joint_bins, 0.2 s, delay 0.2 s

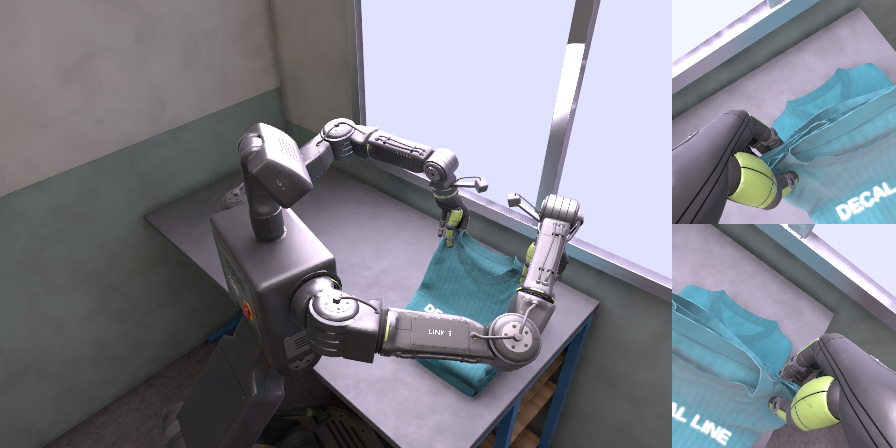R joints 79 39 -56 76 77 -101 21, 538 -238 215, -45 2 -89, 87 24 -44, 4, tips 16 37 124, 21 57 126, 5 57 125, -13 51 122, -27 53 109. L joints 104 13 -94 84 93 -83 91, 484 -40 218, -39 -25 -89, -86 -24 44, 5, tips 16 -38 123, 21 -58 125, 4 -58 125, -12 -55 122, -28 -56 110. Torso joints 380. Base. Camera -224 -801 1061, 36 72 -60, 87 -50 -7

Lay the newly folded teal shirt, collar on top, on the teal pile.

127 122 126 117 126 131 123 0 128 128 128 128 128 128 128 128 128 128 128 128 128 128 128 124 127 127 122 126 131 123 0 128 128 128 128 128 128 128 128 128 128 128 128 128 128 128 128 128 128 128
